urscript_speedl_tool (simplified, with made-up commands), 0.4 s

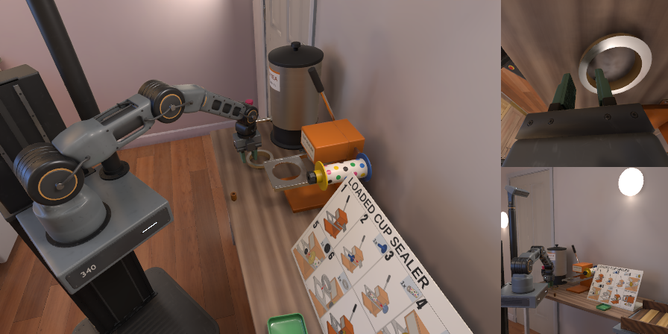R -55 743 971, 0 100 -1, 95 0 32, 34. Base. Camera 1585, -4 63 77, 100 6 0

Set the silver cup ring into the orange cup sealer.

speedl(in_tool([0.001, -0.001, 0.033, 0.00, 0.00, 0.00]), a=5)
rq_move(197)
set_base([0.000, 0.000, 0.000])
